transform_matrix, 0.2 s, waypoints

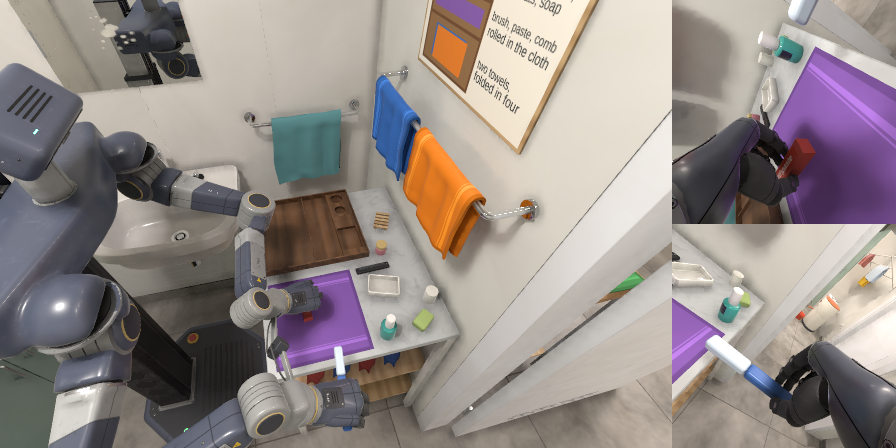R 481 -370 110, 12 0 -99, 99 0 12, 16, tips 16 29 125, 21 60 126, 4 59 125, -13 58 121, -28 56 109. L 438 -92 52, 0 49 -87, -100 0 0, 19, tips 16 -27 124, 21 -62 126, 4 -61 125, -12 -55 121, -27 -57 109. Base. Camera 429 -530 850, 15 66 -74, 97 -23 -1
right matrix: 0.001 0.993 0.119 0.481 1.000 -0.001 -0.002 -0.370 -0.002 0.119 -0.993 0.110; gripper: 0.016; thumb: 0.016 0.029 0.125; index: 0.021 0.060 0.126; middle: 0.004 0.059 0.125; ring: -0.013 0.058 0.121; little: -0.028 0.056 0.109
left matrix: 0.003 -1.000 -0.001 0.438 -0.873 -0.004 0.488 -0.092 -0.488 -0.001 -0.873 0.052; gripper: 0.019; thumb: 0.016 -0.027 0.124; index: 0.021 -0.062 0.126; middle: 0.004 -0.061 0.125; ring: -0.012 -0.055 0.121; little: -0.027 -0.057 0.109
base: 0.000 0.000 0.000

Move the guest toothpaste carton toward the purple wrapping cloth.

right matrix: 0.002 0.993 0.118 0.481 1.000 -0.001 -0.002 -0.370 -0.002 0.118 -0.993 0.110; gripper: 0.001; thumb: 0.015 0.041 0.122; index: 0.020 0.053 0.124; middle: 0.004 0.056 0.124; ring: -0.013 0.056 0.121
left matrix: 0.003 -1.000 -0.001 0.438 -0.873 -0.003 0.487 -0.091 -0.487 0.000 -0.873 0.052; gripper: 0.004; thumb: 0.017 -0.038 0.121; index: 0.020 -0.055 0.124; middle: 0.004 -0.058 0.123; ring: -0.012 -0.056 0.121
